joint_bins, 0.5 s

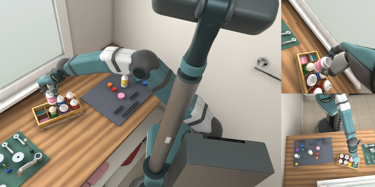R joints -72 47 74 22 0, 262 680 181, 0 -1 -100, 30 95 -1, 38, tips 15 17 124, 24 70 125, 7 70 125. Torso joints 656. Base. Camera -402 282 1013, 67 -3 -75, 8 -99 11

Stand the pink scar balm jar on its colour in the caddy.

114 159 100 125 128 61 128 128 128 128 128 128 128 128 128 128 128 128 128
